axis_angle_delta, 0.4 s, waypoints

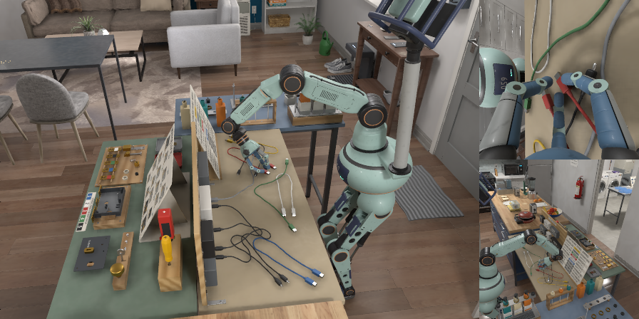R 442 3 882, -55 45 -70, 55 -43 -71, 24, tips 0 -20 147, 19 1 145, -17 10 146. Base. Camera 707 1478 1965, -8 -82 -57, -99 11 -2

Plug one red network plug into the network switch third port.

position: -0.5 -0.6 -0.7; rotation: -0.59 0.75 -0.30 0.7; thumb: 0.0 0.3 0.0; index: -0.4 1.0 0.2; middle: 0.2 -0.1 0.0
base: 0.0 0.0 0.0
